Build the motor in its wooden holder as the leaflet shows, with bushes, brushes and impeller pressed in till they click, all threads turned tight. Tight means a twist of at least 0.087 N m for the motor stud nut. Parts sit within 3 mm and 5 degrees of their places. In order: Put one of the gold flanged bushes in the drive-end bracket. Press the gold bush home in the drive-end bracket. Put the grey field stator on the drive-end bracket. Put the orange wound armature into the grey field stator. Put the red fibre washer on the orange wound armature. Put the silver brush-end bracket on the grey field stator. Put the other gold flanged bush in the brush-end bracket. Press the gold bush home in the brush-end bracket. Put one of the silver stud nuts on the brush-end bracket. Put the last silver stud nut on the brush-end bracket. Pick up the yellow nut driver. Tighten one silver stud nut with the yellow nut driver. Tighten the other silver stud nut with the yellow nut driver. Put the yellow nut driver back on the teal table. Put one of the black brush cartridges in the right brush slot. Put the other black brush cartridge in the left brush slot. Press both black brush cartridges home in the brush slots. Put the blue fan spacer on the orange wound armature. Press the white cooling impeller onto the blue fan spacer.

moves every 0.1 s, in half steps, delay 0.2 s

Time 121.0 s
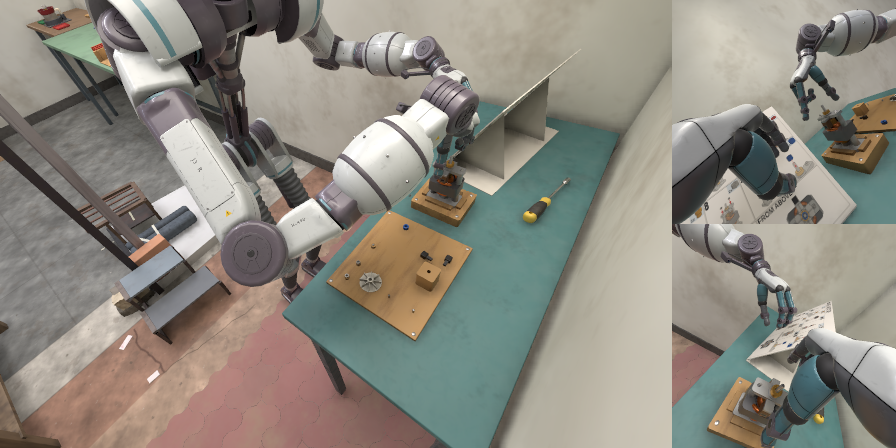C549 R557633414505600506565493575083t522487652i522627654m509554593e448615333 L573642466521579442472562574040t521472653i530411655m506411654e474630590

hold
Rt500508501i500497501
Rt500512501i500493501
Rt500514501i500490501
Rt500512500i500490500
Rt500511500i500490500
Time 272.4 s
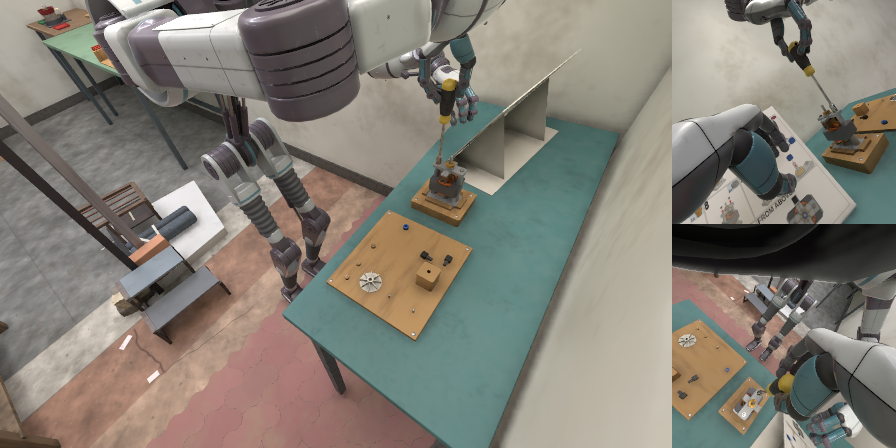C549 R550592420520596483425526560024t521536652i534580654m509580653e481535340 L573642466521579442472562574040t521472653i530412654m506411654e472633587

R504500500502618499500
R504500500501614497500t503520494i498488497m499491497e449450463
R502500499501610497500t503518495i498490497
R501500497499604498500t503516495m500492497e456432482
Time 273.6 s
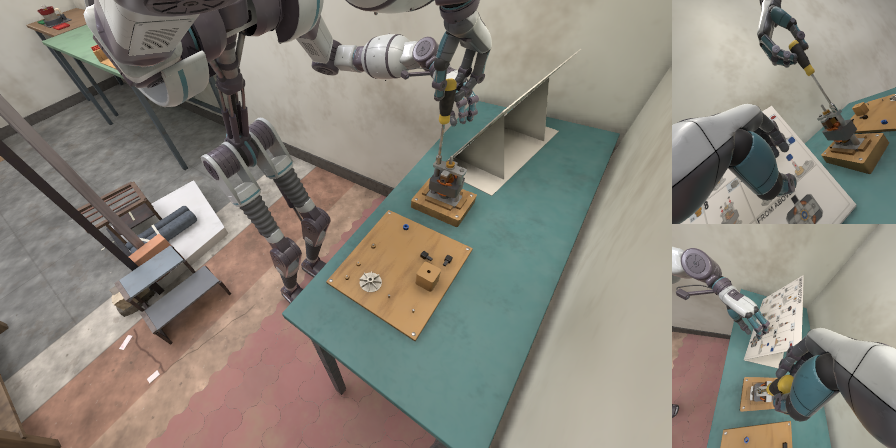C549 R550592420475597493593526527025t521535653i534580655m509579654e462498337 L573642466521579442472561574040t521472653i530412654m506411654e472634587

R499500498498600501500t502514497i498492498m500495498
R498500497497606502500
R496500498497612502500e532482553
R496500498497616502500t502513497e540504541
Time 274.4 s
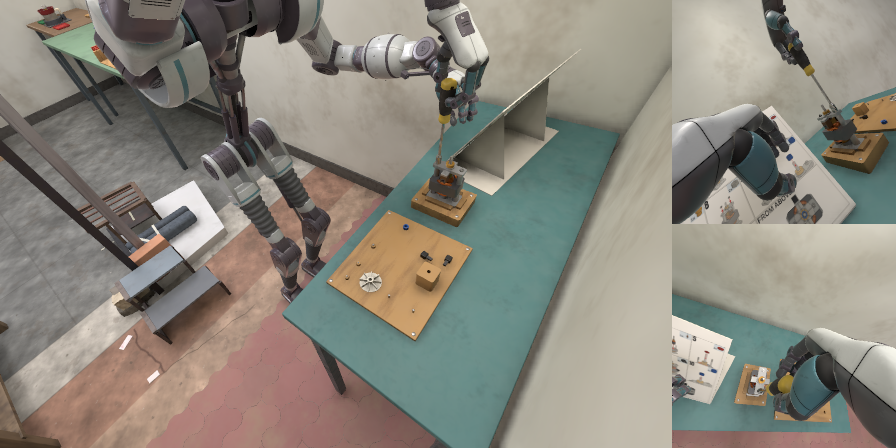C549 R550592419492596525534526410025t521535653i534580655m509579654e471484358 L574642466521579442472561574040t521472653i530412654m506411654e472633587

R497500502
hold
R499500498501500502500t502508498i499494498m500498499
Rt502506499i499495499
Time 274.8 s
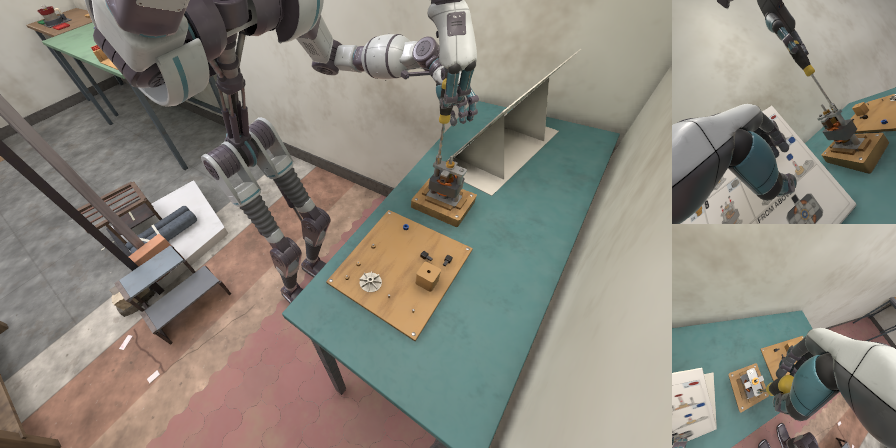C549 R549592420501597525500525403025t521535653i534581655m509579654e473483363 L573642466521579442472562574040t521472653i530412654m506411654e472633587

Rt501502500i500498500m500499500
Rt499500500i500500501m500501500
Rt500500499i500501500
Rt500500499
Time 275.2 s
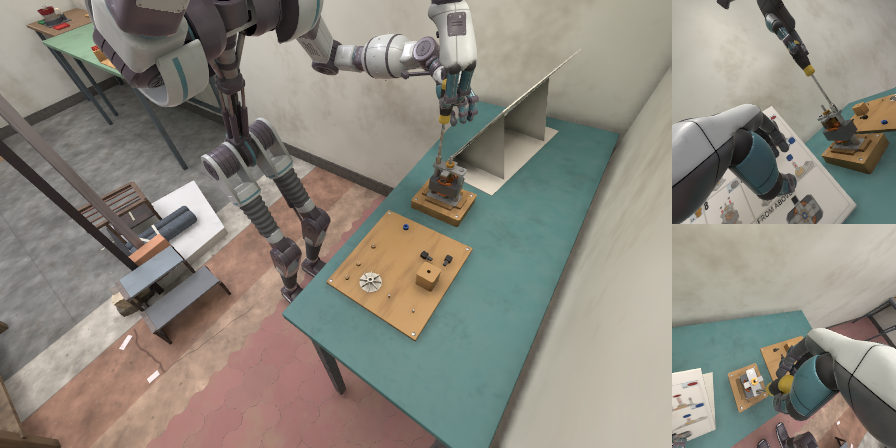C549 R550592420500597526499526403026t521534653i534581655m509579654e474484363 L573642466521579442472561574040t521472653i530412654m506411654e472633587

Rt500499500i500501499m500501500
Rt500498500i500502499m500503500
Rt500494500i500507499m500508500
Ri499506500
Rt501497500
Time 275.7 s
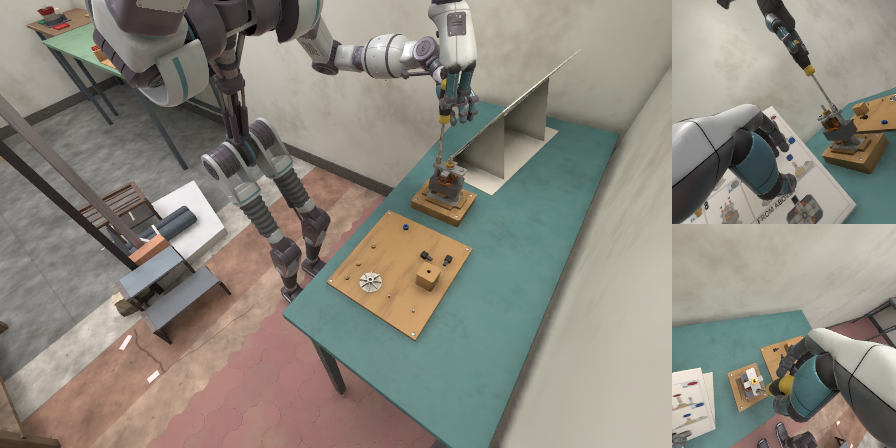C549 R549592420500597526499526403033t521531653i534584654m509584654e474484362 L573642466521579442472561574040t521472653i530412654m506411654e472633587

R500500500500496500500
R503500501500462500500
R503500501500420500500e478508460
R504500500502392499500
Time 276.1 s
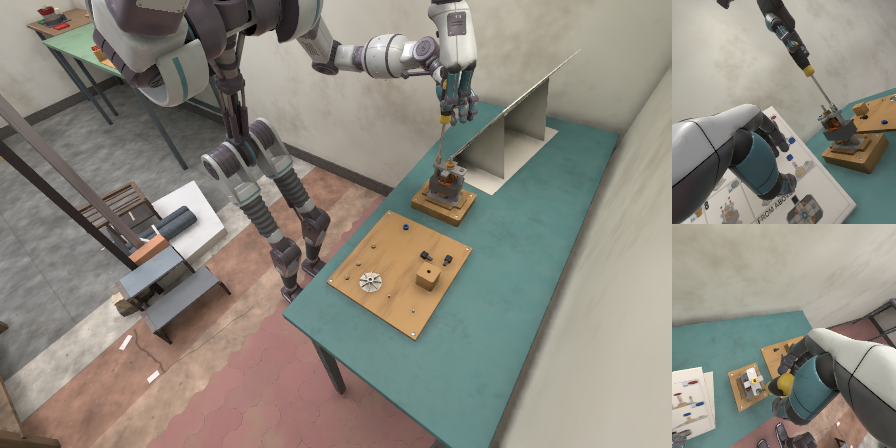C549 R550592420498597526508526404040t521528653i533589654m509588654e473484361 L573642466521579442472562574040t521472653i530412654m506411654e472633587

R503500501502384499500e465524432
R503500501502384499500
R502500503502386499500e469540430
R502502503503390498500
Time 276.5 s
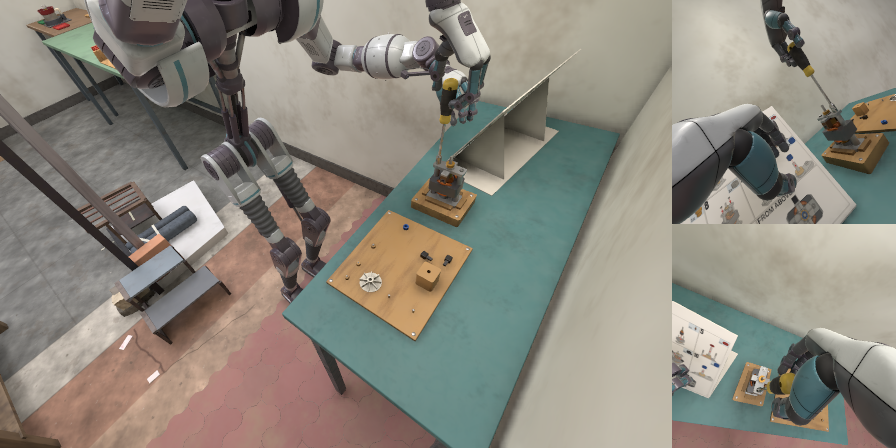C549 R549592420478597514579526445040t521528653i533589654m509588654e467489349 L573642466521579442472562574040t521472653i530412654m506411654e472633587

R501500502503396498500e475558433
R500502500503402498500
R501500502503404498500e490568450
R501500502503406501500
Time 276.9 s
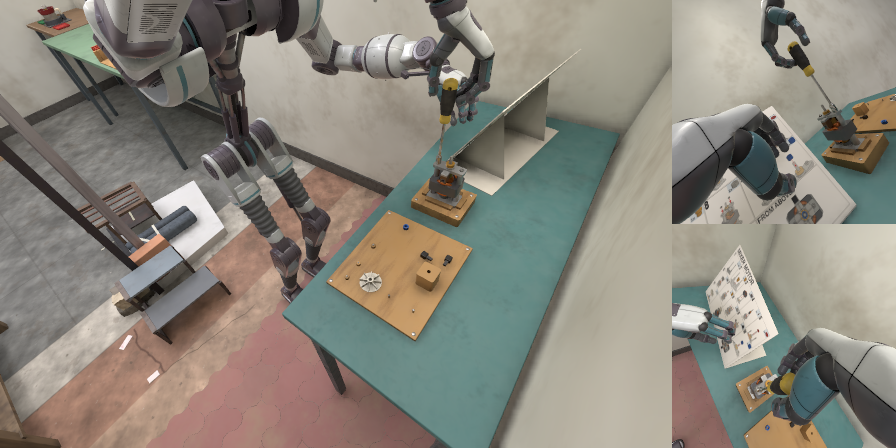C549 R549592420474597498596526503040t521528653i533589654m509588654e463500337 L573642466521579442472561574040t521472653i530412654m506411654e472633587

R499500503503406501500e505574466
R499502503503406501500
R498502501503406501500e518576484
R498502501501404502500
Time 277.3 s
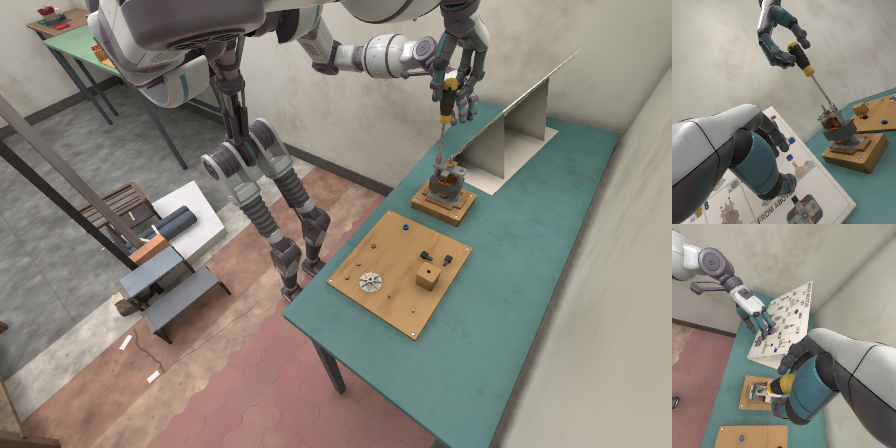C549 R549592420481597482574526562040t521528653i533589654m509588654e464514330 L573642466521579442472561574040t521472653i530412654m506411654e472633587

R497500502501402502500e531568505
R497502502501398502500
R498500501501392502500e543556525
R498502501501386502500
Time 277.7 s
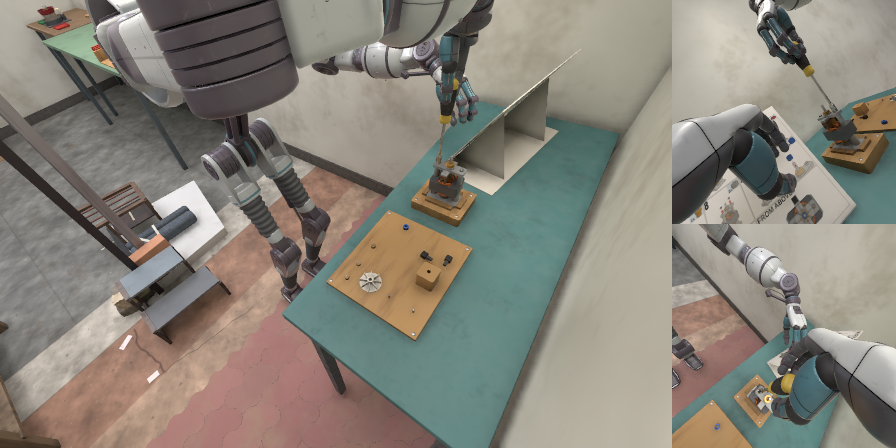C549 R549592419499597474509526596040t521528653i533589654m509588654e470529330 L573642466521579442472561574040t521472653i530412654m506411654e472633587

R497500499499384503500e548534541
R496502500498384501500
R497500499498382501500e545512547
R497500499498382501500
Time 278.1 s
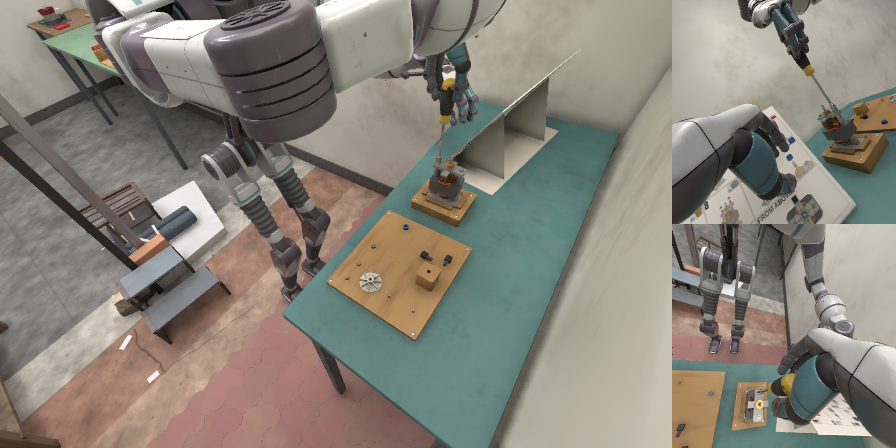C549 R550592419516597480444526579040t521528653i533589654m509588654e478537336 L574642466521579442472561574040t521472653i530412654m506411654e472633587

R498498497497382502500e535498542
R498502497497382502500e530496538
R501500497498386501500t500501500e519488528
R499500498498420501500t500505500i500496500m500496500
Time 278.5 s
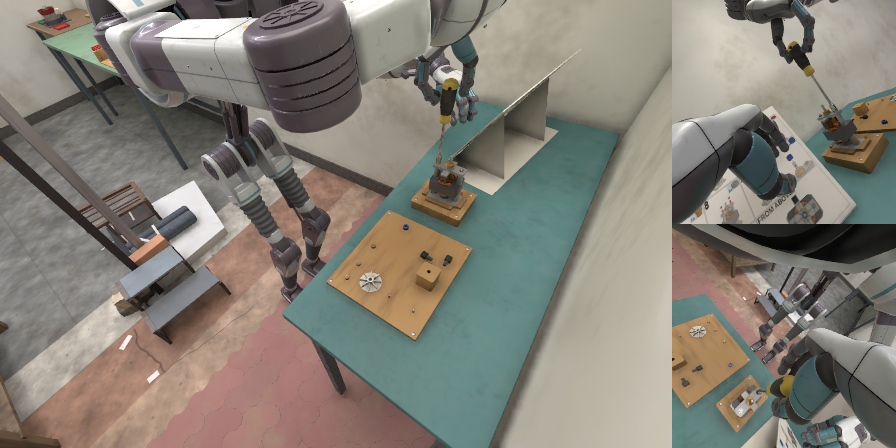C549 R550592420526596498404526512040t521528653i533589654m509588654e485538344 L573642466521579442472561574040t521472653i530412654m506411654e472633587

R500500500497464499500i500493500m500493500
R500502500i500496500m500496500
Rt500503500i500495500m500496500
Rt500501500i500499500m501500500
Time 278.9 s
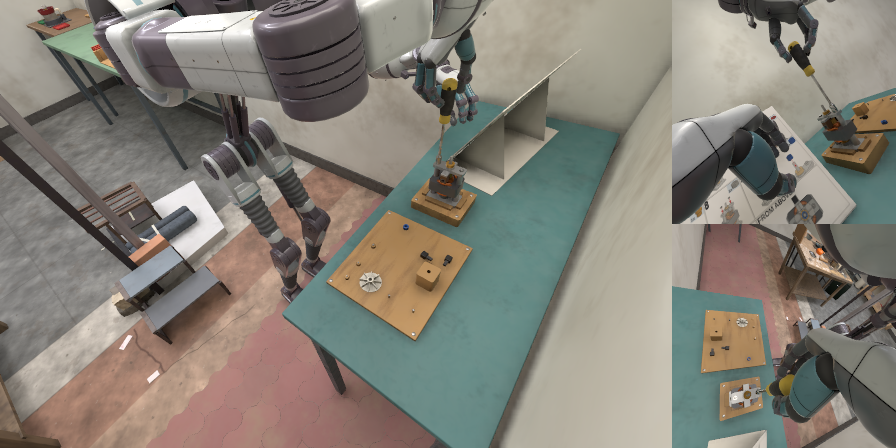C549 R550592420525596507406526477031t522532653i533583655m509583654e486538346 L573642466521579442472561574040t521472653i530412654m506411654e472633587

Rt501515497i499492498m500493498
Rt503529491i498486496m499487495
R500500500500502500500t504534487i498483494m499484493
R500500500500536500500t503530489i498485495e496482498
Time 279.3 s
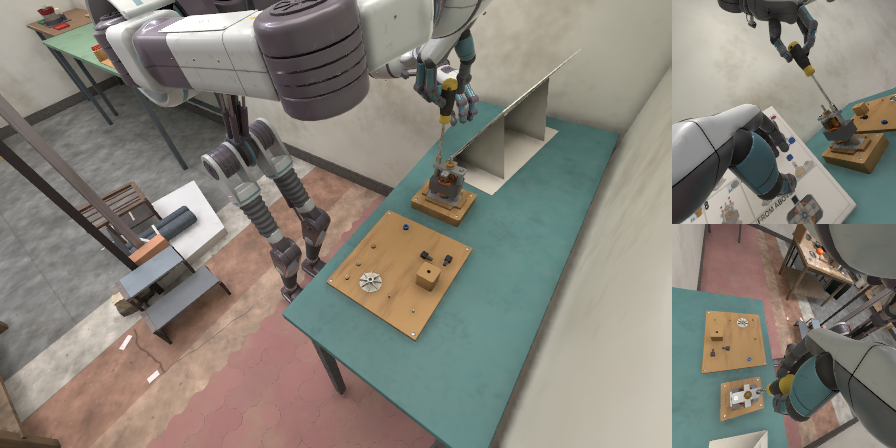C549 R549592420525597506406526477026t522535653i533581654m509582654e486538346 L573642466521579442472561574040t521472653i530412654m506411654e472633587

R501500502500580500500t502525492i499486496m500485494
R502500503499610498500t501524493i499487497m500485495e482490478
R502500503499618498500t501525491i498486496m500484494e474494469
R504500502499620498500t501525492i498488497e469490465
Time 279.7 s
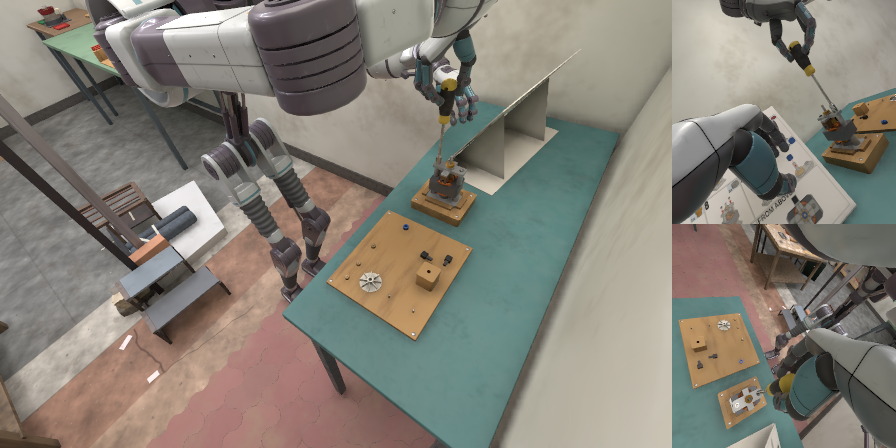C549 R549592420525597494406526521025t522536652i534580654m509582654e485536344 L573642466521579442472561574040t521472653i530412654m506411654e472633587

R503500501502620499500t501522493i498489497m499486495e459486457
R503500501502618499500t501521494i498490497m499488496
R503500498501618497500t501519494i498491497e451472455
R504500500499616498500t501518495e450460460
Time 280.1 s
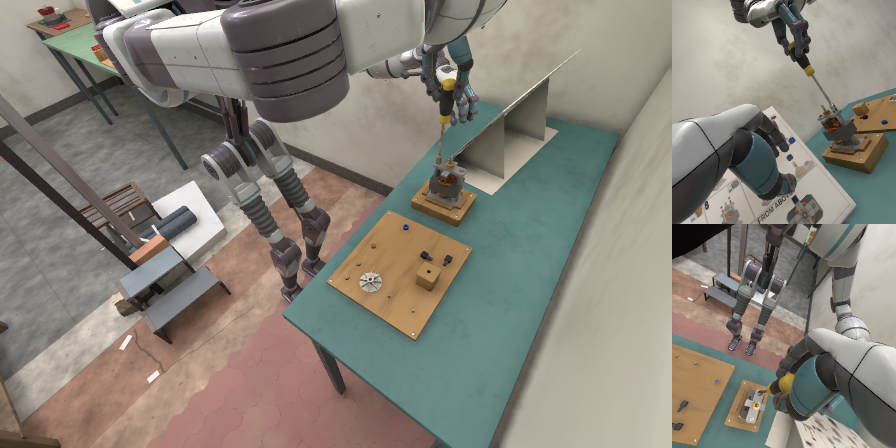C549 R550592420509597476461526588025t522535653i534580654m508582654e478533337 L573642466521579442472562574040t521472653i530412654m506411654e472633587

R503500498499614498500t501518495i499492498e449446466
R503500498501608497500t501519495
R502500496501604497500e456428485
R501500497499598498500
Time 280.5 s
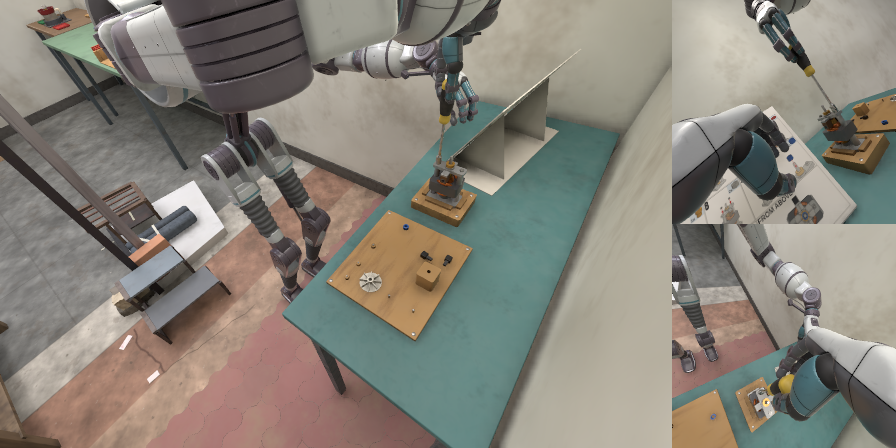C549 R550592420492596475526526593026t522535653i534579654m508582654e469523331 L573642466521579442472562574040t521472653i530412654m506411654e472633587

R501500497499594498500e471412513
R502500499499592498500t501518495m500490497
R501500497498592501500t501517495i498493498e482412532
R498500497498590501500
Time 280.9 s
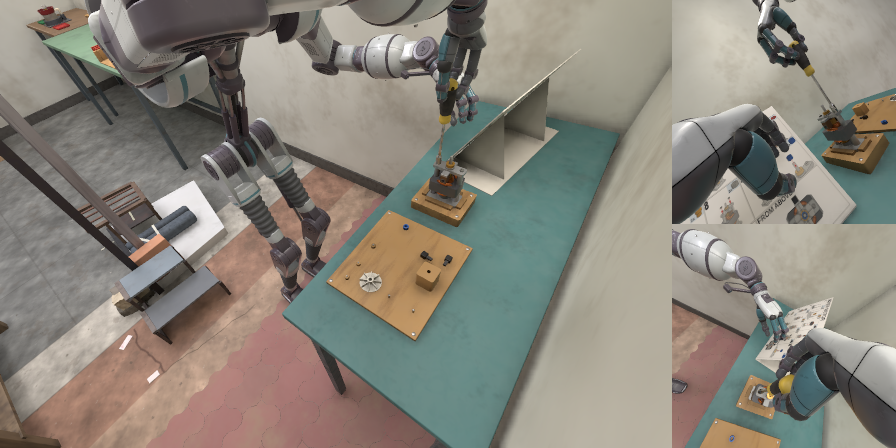C549 R550592420479597485578526557026t522535653i534580654m508582654e463507333 L573642466521579442472562574040t521472653i530412654m506411654e472633587

R498500497498590501500e496414554
R498500497497594499500i499493498
R499500498498598501500e508424570
R499500498498602501500
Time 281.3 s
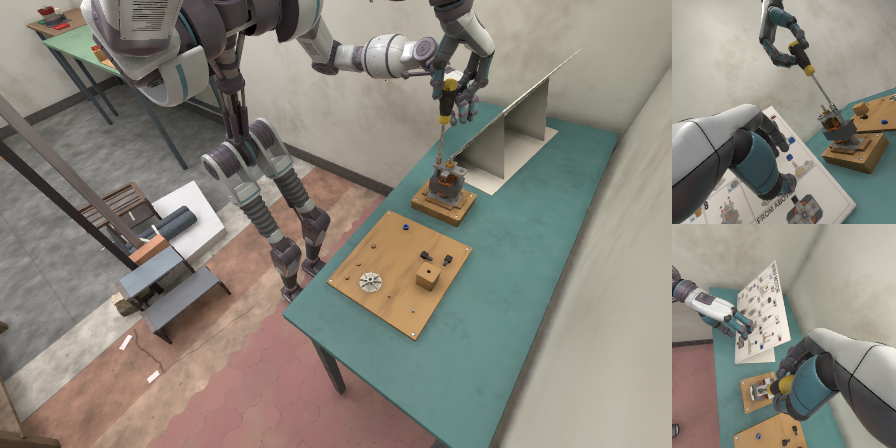C549 R550592419474597501597526498026t522535653i533580654m508582654e462491342 L573642466521579442472561574040t521472653i530412654m506411654e472633587

R496500498498608504500e524458565
R496500498498612504500e535496542
R496500498497616502500e540508539
R496500498498618501500e545524531
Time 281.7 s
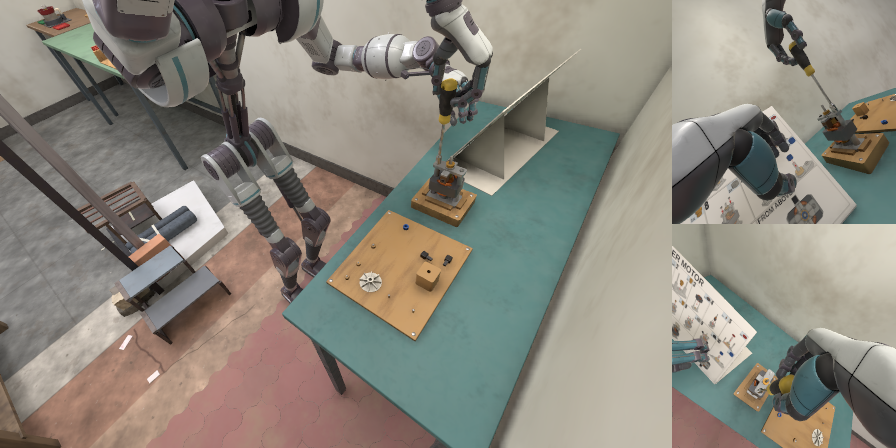C549 R549592420482597518570526433026t522535653i534580654m508582654e466483353 L573642466521579442472562574040t521472653i530412654m506411654e472633587

R496500500499616503500
R497500502499588503500
R497500502498544504500
R497500502499512503500
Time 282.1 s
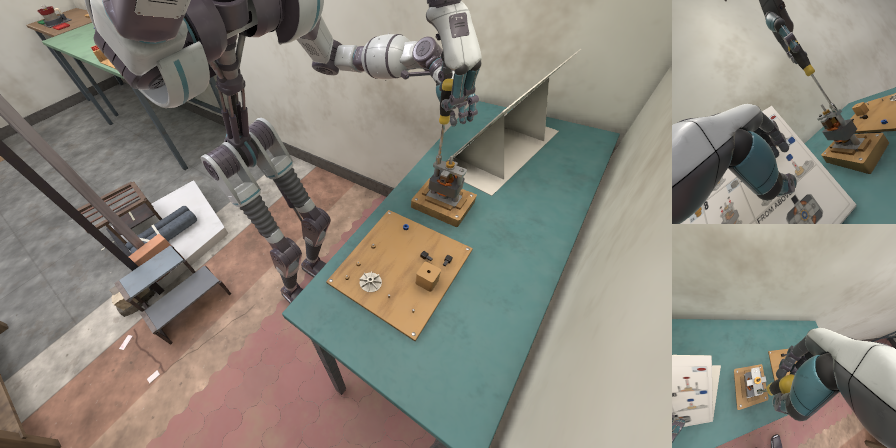C549 R550592420501597526501526403026t522535653i534580654m508582654e473486360 L574642466521579442472561574040t521472653i530412654m506411654e472633587

R500500500
Rt500512497i499495499m501492497
hold
hold
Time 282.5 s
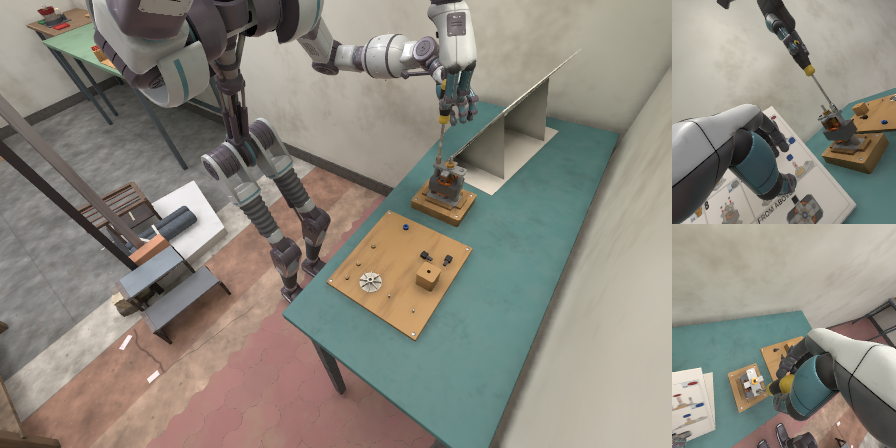C549 R550592420500597525500525403026t522535653i534580654m508582654e474486361 L573642466521579442472561574040t521472653i530412654m506411654e472633587

Rt500511497m500493497
Rt500505499i500498500m500496499
Rt500501500i499500500m499500500
Rt500499500i500501500m500501500
hold
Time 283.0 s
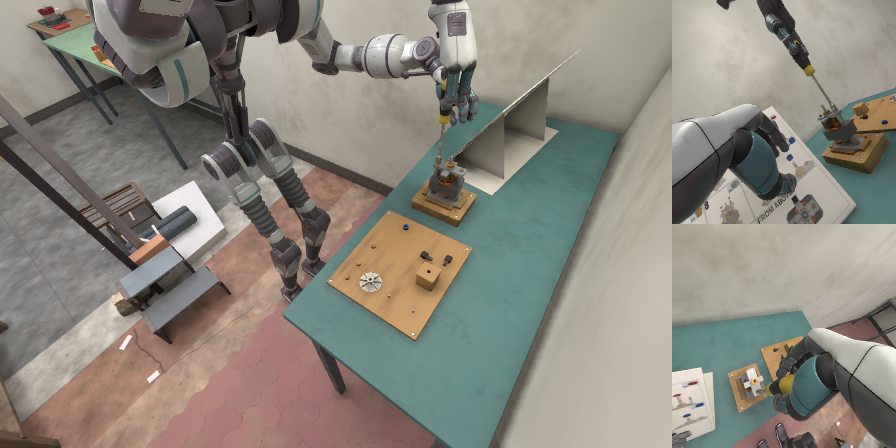C549 R550592420500597525500525403027t521534653i534580655m509582654e474486361 L573642466521579442472561574040t521472653i530412654m506411654e472633587

Rt500499500i500501500m501502500
Rt500499500i500502500m500502500
Rt500495500i500507500m500506500
Rt500495500i500508500
Ri500505500m500503500
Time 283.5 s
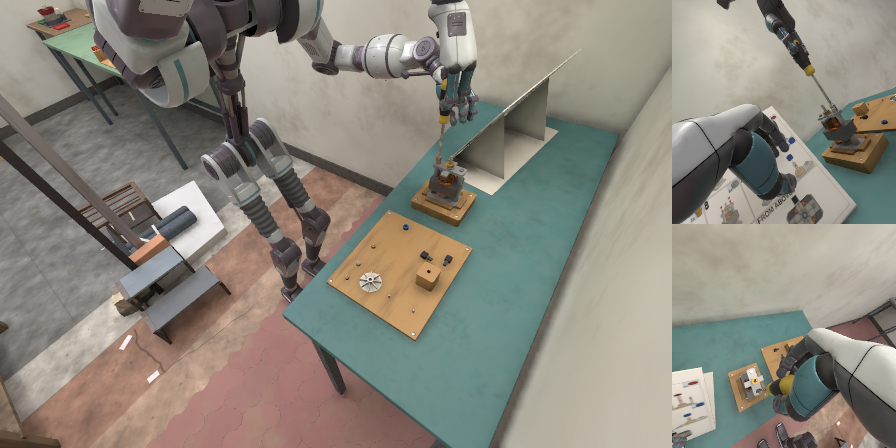C549 R550592420500597526500526403036t521530653i534586655m509587655e474486361 L573642466521579442472561574040t521472653i530412654m506411654e472633587

Rt500499500i500501500
R500500500500472500500
R503500501500428500500e481508465
R503500501502394499500
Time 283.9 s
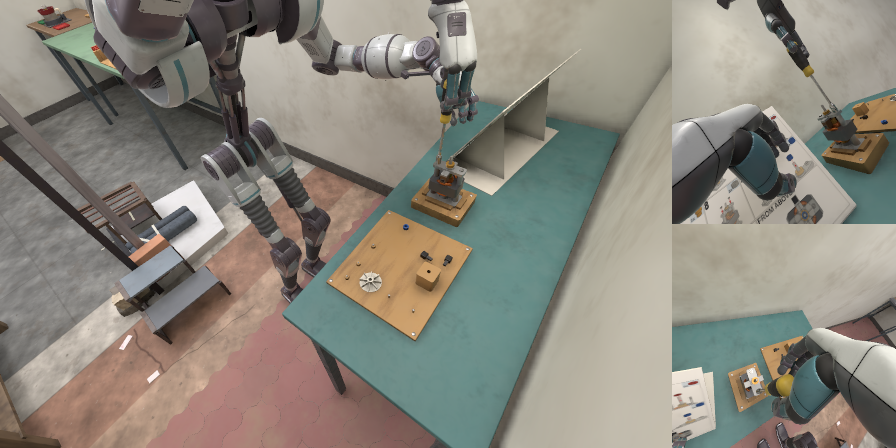C549 R550592420498597526506526404041t521528653i534589655m509589655e474486360 L573642466521579442472562574040t521472653i530412654m506411654e472633587

R503500501502384499500e466524434
R503500501502384499500
R502498503502386499500e468538433
R501502506503390498500
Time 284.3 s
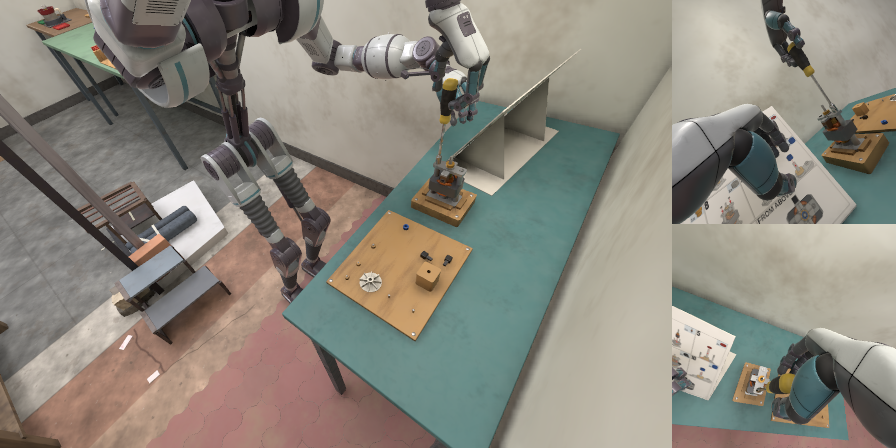C549 R549592420479597515577526442040t521528653i534588655m509589655e468491348 L573641466521579442472562574040t521472653i530412654m506411654e472633587

R502500503503396498500e475556436
R501500502503400498500
R501500502502404499500e489558455
R499498503503406501500
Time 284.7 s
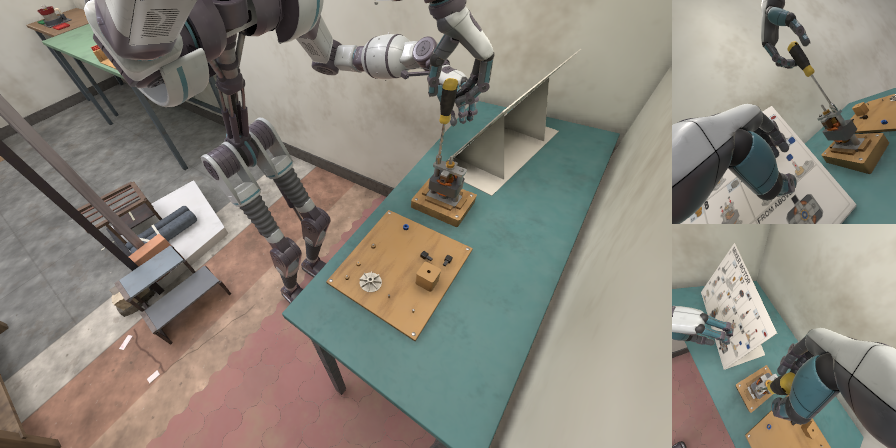C549 R549593420474597499597526500040t521528653i534588655m509589655e464502336 L573642466521579442472561574040t521472653i530412654m506411654e472633587

R500500504503406501500
R499504503503406501500e512580474
R499502503503406501500
R498500501503404501500e521570492
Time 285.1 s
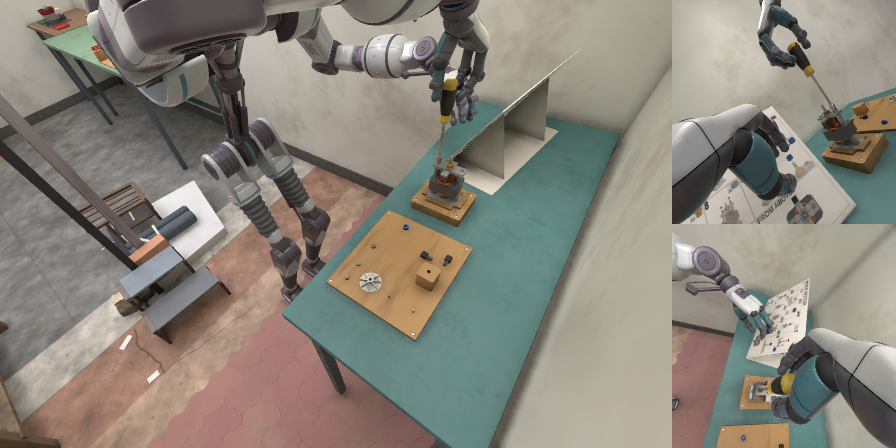C549 R549593420481596481571526565040t521528653i534588655m509589655e464515330 L573642466521579442472561574040t521472653i530412654m506411654e472633587

R498500504503402501500
R498498504501398502500
R497500502499394503500e543556525
R497500502499388503500
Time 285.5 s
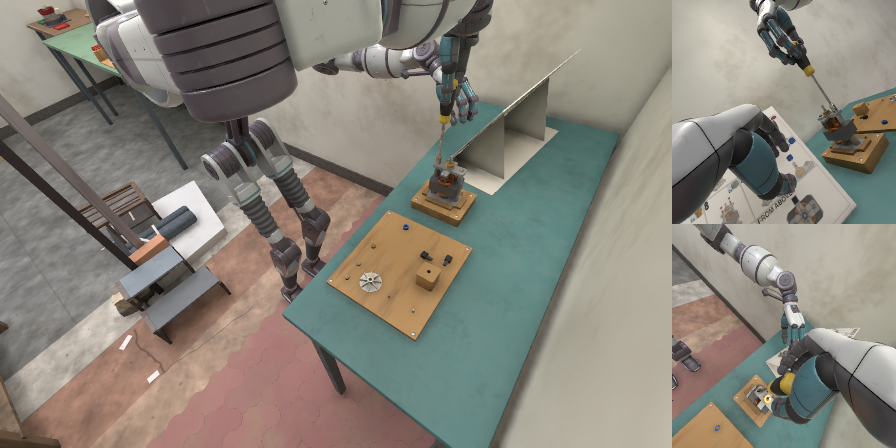C549 R549592419495597475521526594040t521528653i534588655m509589655e470530329 L573642466521579442472561574040t521472653i530412654m506411654e472633587

R497500499499384503500e548534541
R497502499499382503500e549524545
R497498499498382501500
R497500499498382501500e543510547
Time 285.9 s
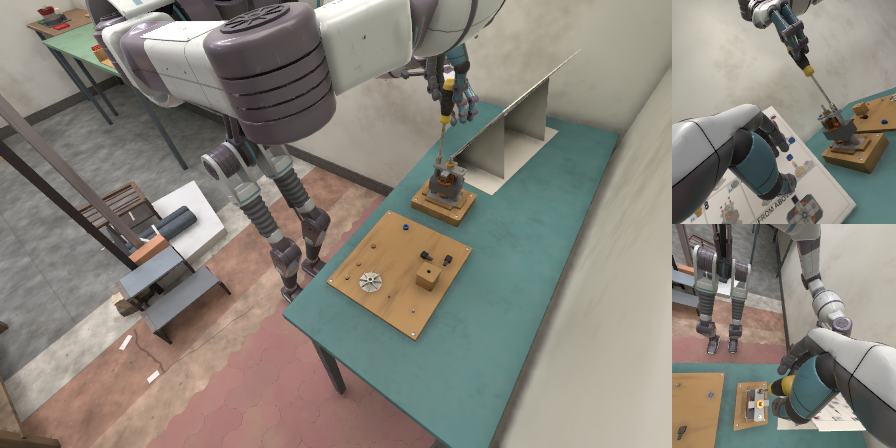C549 R550593419515597479447526581040t521528653i534588655m509589655e478537336 L573642466521579442472561574040t521472653i530412654m506411654e472633587

R497500499498384501500e536500544
R499498498498384501500
R499498498498382501500e524494532
R499500498497410502500t500504500i500496500m500496500
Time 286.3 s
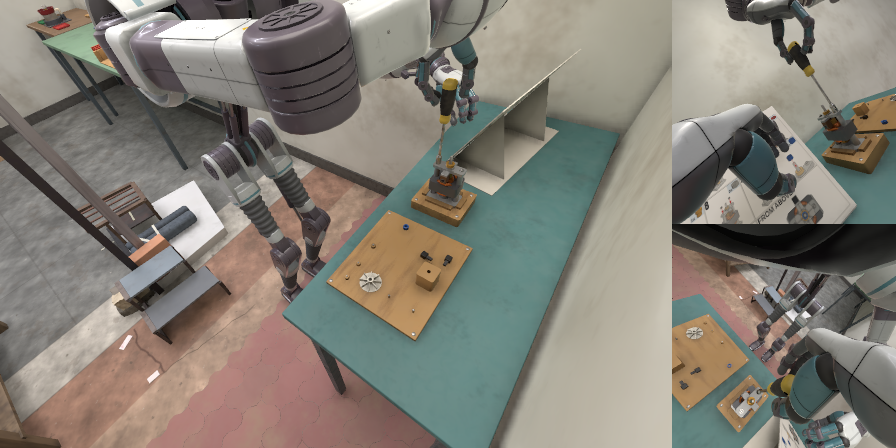C549 R550592420526596497405526517040t521528653i534588655m509589655e485539343 L574642466521579442472561574040t521472653i530412654m506411654e472633587

R500500500496456500500t500505500i500495500m500495500
Rt500505500i500495500m500495500
Rt500504500i500495500m500495500
Rt500499500i500498500m500498500
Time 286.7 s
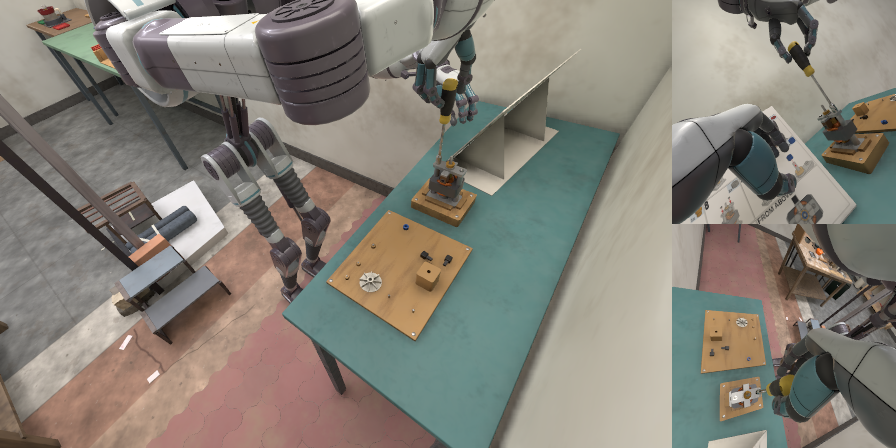C549 R550593420525597506406526477031t521532653i534584655m509584655e487539346 L573642466521579442472561574040t521472653i530412654m506411654e472633587

R500498500500500500500t501513497i499494498m500495498
Rt502523493i498490497m500492496
Rt502524493i498489497m500491496
R500500500500528500500t502521494i498488497m500490496e496480498
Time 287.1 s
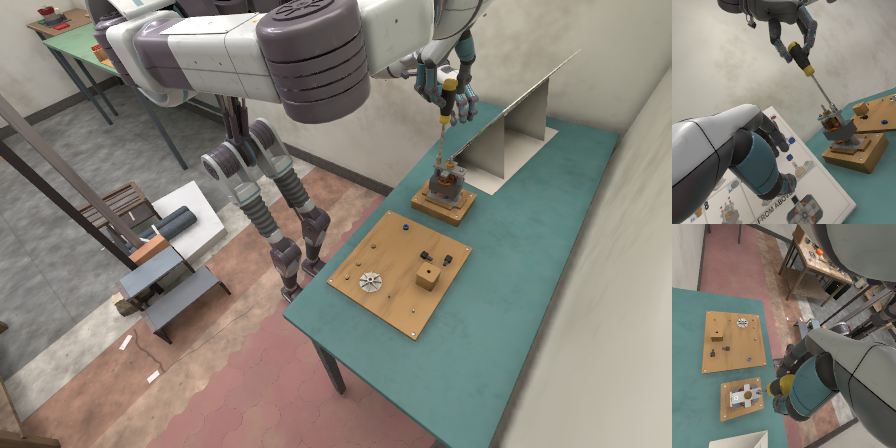C549 R550592420525597506406526477026t521535653i534582654m509581654e487539346 L573642466521579442472561574040t521472653i530412654m506411654e472633587

R499500503499572498500t502519495e489478490
R502500503499606498500t502520494m499489496e483488480
R502500503500618500500t502523493i498487496m499488496e479498473
R502500503502618499500t502525492i498486496m500487495
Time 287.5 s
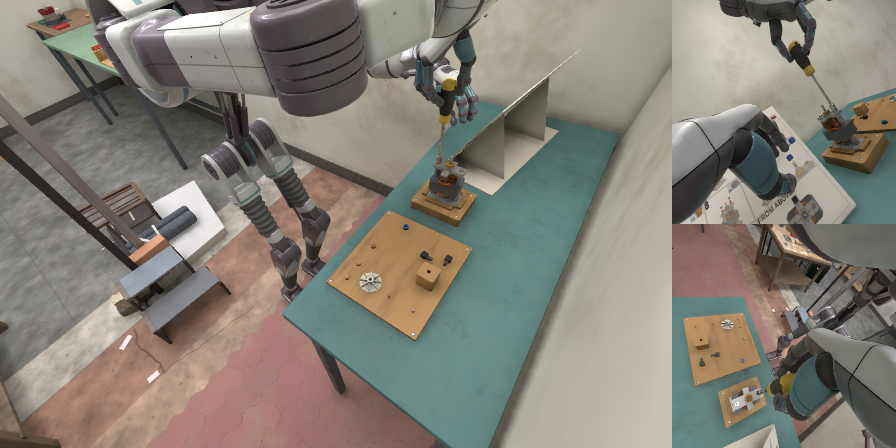C549 R550593420526596494405526517026t521536653i534582654m509581654e485536345 L573642466521579442472562574040t521472653i530412654m506411654e472633587

R503500501502618499500e462490457
R503500501502618499500
R503500501501618497500t502524493i498487497m500488496e452470457
R503500501501618497500
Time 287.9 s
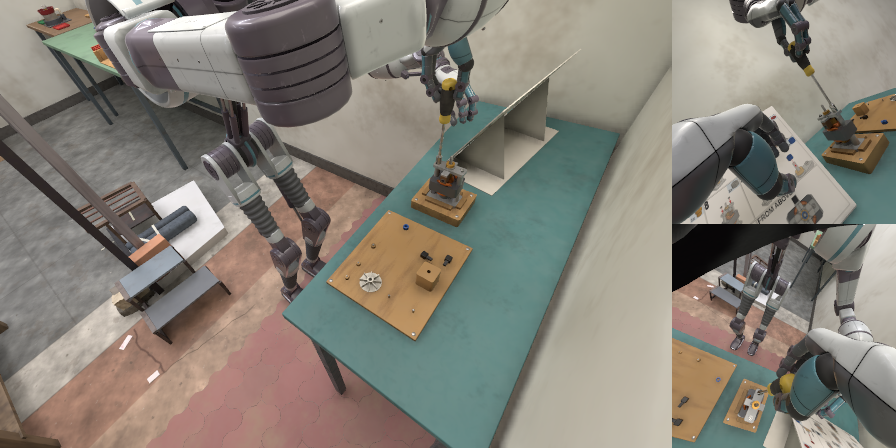C549 R550593420513597477448526581025t521535653i534581654m509581654e479534337 L573642466521579442472562574040t521472653i530412654m506411654e472633587

R503500498499616498500t502523493i498488497m499489496e451450466
R503500498500610500500t502520494i498489497m499490496e454440474
R503500498499604498500t502519495i499490497m500491497
R502500499499600498500t501518495i499491497e461422494
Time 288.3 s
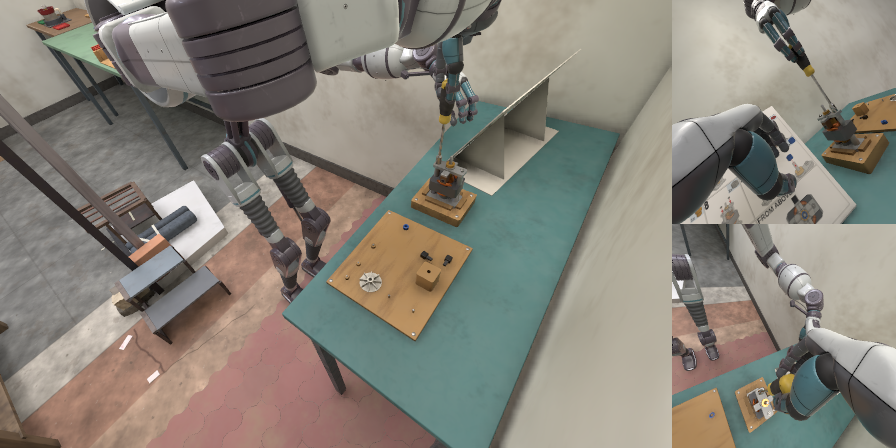C549 R550593420493596474523527594026t521535653i534581655m508581654e470525331 L573642466521579442472562574040t521472653i530412654m506411654e472633587

R501500497499596498500t501517495m500492497
R500500496499592498500e473412517
R501498497499590498500
R499498498500590500500t502518495e486412539
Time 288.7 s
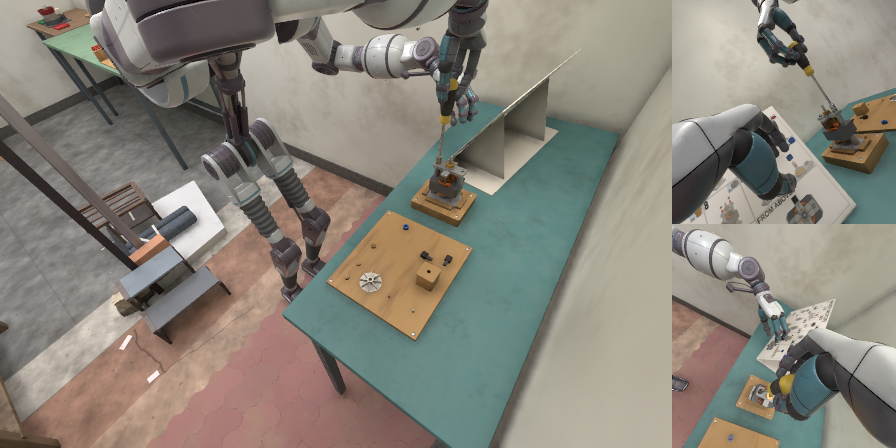C549 R550593420478597486581526553026t521535653i534581654m508581654e464509332 L573642466521579442472562574040t521472653i530412654m506411654e472633587

R499500498498590501500t502520494m500491497
R498498497498594501500i498490497
R498500497498596501500e506426564
R498500497498600501500
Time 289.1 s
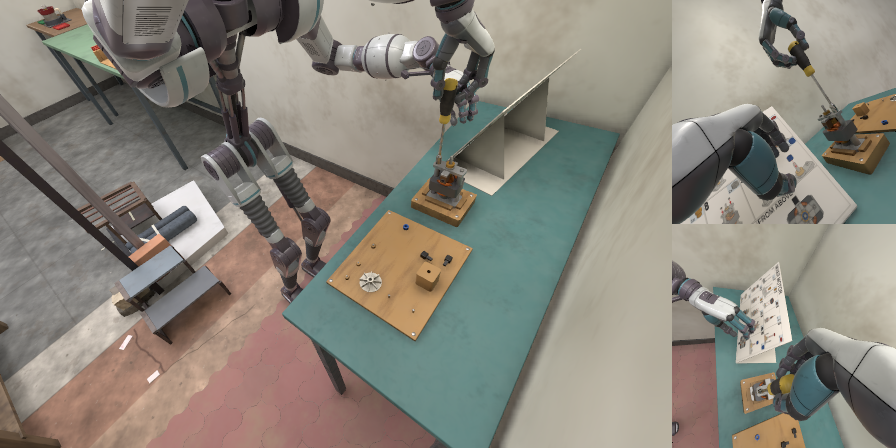C549 R550593420474597500597526502026t521535653i534581654m508581654e462494340 L573642466521579442472562574040t521472653i530412654m506411654e472633587

R497500499497606502500e524450570
R497500499497612502500e537498541
R496500498497616502500
R495502496499618503500
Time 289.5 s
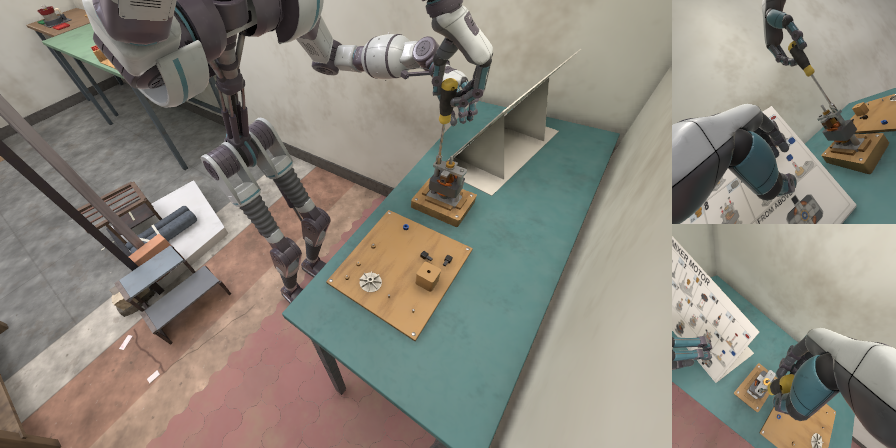C549 R550592420481597517573525436026t521535653i534581654m508581654e466485351 L573641466521579442472562574040t521472653i530412654m506411654e472633587

R494498499499618503500e535480568
R495498503499598503500
R496498505498554504500
hold
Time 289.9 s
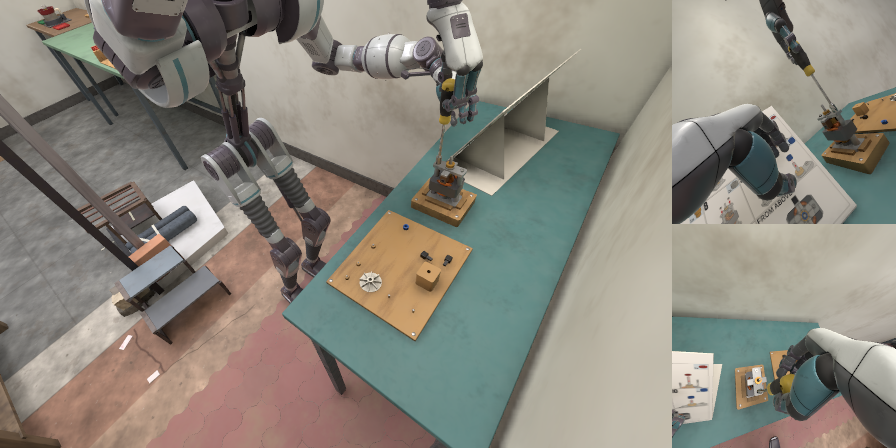C549 R550593420499597526507526404026t521535653i534581654m508581654e472483362 L573642466521579442472561574040t521472653i530412654m506411654e472633587

Rt502518495i499490498
Rt501513497i499493499m500493498
Ri499493498
Rm500494498
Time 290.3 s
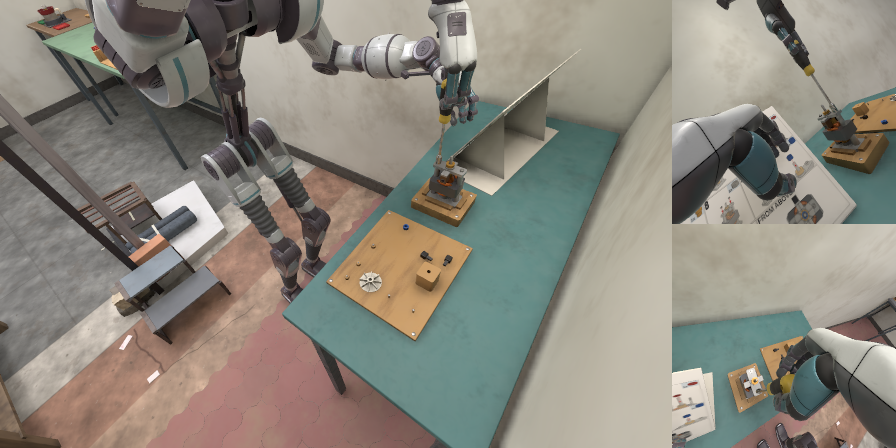C549 R550593420500597525499525403026t521535653i534582655m509581654e474483363 L573642466521579442472561574040t521472653i530412654m506411654e472633587

R500500504t501513497
R500500504t501512497
hold
R500500500502500499500t501513497
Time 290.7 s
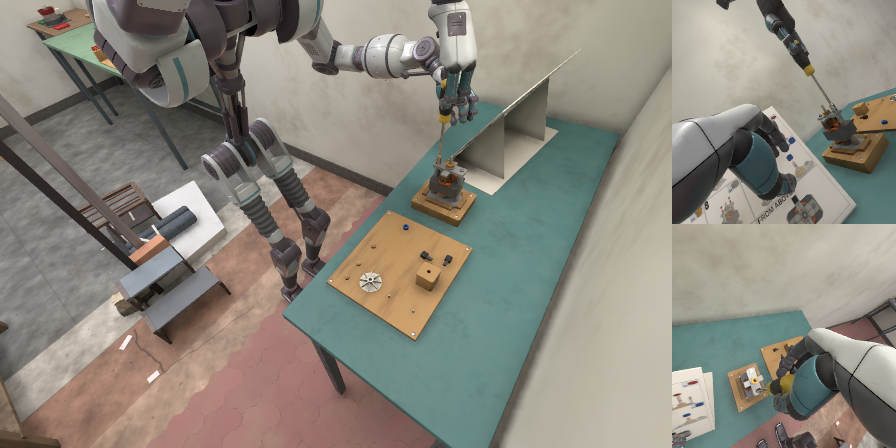C549 R550593420500597525499525403026t521535653i534581654m509581654e474483364 L573642466521579442472561574040t521472653i530412654m506411654e472633587

hold
hold
Rt501511497i499495499m500496498
Rt500504499i500498499m500498499
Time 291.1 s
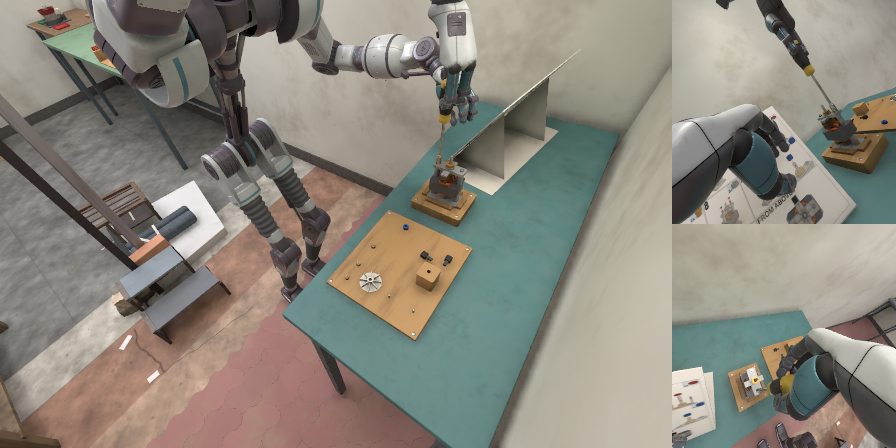C549 R550593420500597526500526403028t521533653i534583654m509582654e474483364 L573642466521579442472561574040t521472653i530412654m506411654e472633587

Rt500499500i500501500m500501500
hold
Rt500499500i500501500m500501500
Rt500499500i500501500m500501500
Rt500497500i500503500m500503500
Rt500494500i500506500m500506500
Rt500496500i499505500
Ri499502500
R500500500500496500500
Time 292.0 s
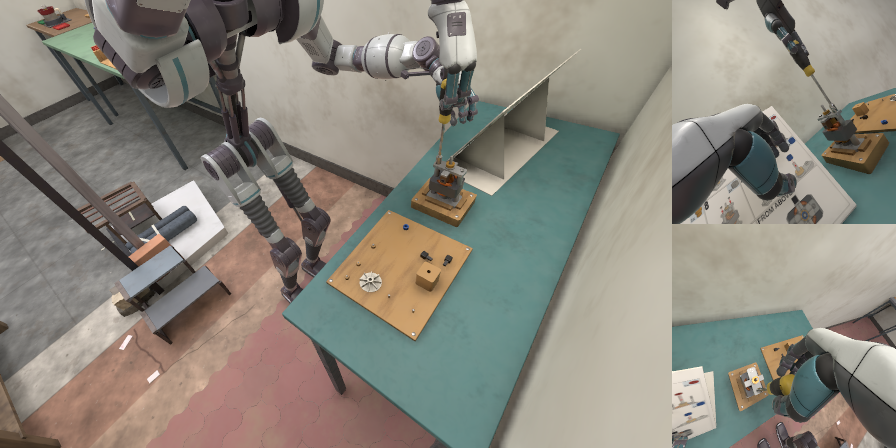C549 R550593420500597526500526403039t521528653i534588654m509587654e474483363 L573642466521579442472561574040t521472653i530412654m506411654e472633587

R503500501500460500500t501500500
R504500502500416500500e478510457
R503500501502388499500e470518439
R502500499502382499500
